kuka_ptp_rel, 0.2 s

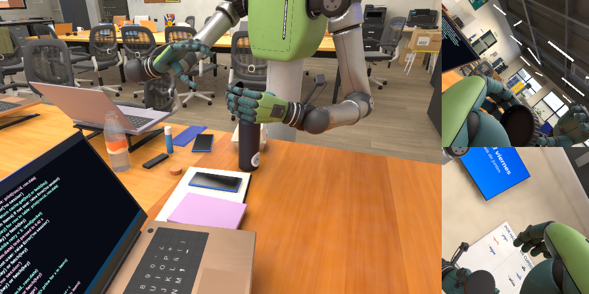R joints 50 9 -40 59 139 -84 -105, 531 81 323, -17 93 -34, -43 24 87, 82, tips 15 -1 124, 21 95 125, 4 95 125, -13 96 121, -28 96 106. L joints -2 20 7 101 125 -43 -8, 513 207 281, 18 -97 18, -94 -22 -25, 55, tips 15 -11 124, 21 -80 125, 4 -81 125, -12 -75 121, -27 -77 109. Camera 1053 717 489, -61 -65 -45, -72 69 -2

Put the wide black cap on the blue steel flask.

R: PTP_REL {A1 -0.35, A2 -1.56, A3 -0.46, A4 -0.60, A5 -0.88, A6 0.88, A7 -0.76}
R: GRIP(81.6)
L: PTP_REL {A1 0.70, A2 -4.28, A3 -1.11, A4 -0.51, A5 2.27, A6 0.62, A7 -2.11}
L: GRIP(40.0)
